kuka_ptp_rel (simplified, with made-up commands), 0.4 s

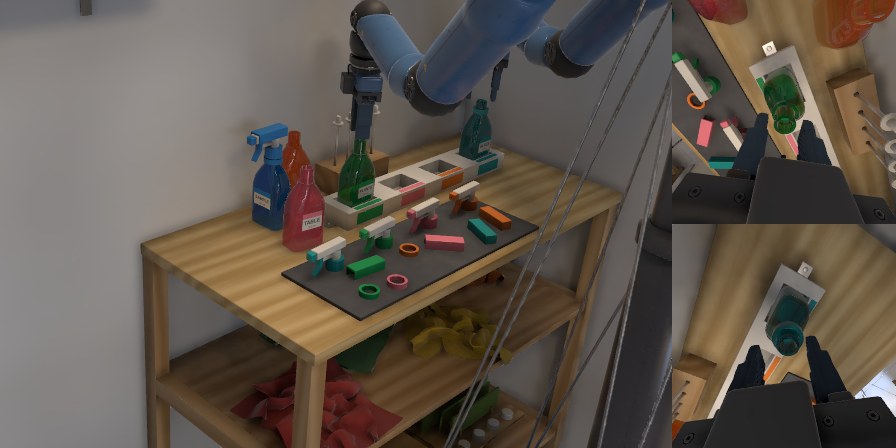R joints 28 37 66 0 -102 24, 583 -479 190, 1 -1 -100, -78 -62 0, 46. L joints -29 39 63 0 -102 84, 585 -60 196, 1 0 -100, 82 -58 0, 34. Torso joints 788. Base. Camera -515 1230 828, 59 -67 -45, -72 -69 7

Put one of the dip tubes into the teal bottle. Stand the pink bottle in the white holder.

R: PTP_REL {A1 -9.87, A2 -3.64, A3 10.77, A4 -3.74, A5 -2.39, A6 8.72}
R: GRIP(27.1)
L: PTP_REL {A1 6.48, A2 -11.11, A3 21.13, A4 -3.05, A5 -4.85, A6 -45.22}
L: GRIP(47.0)
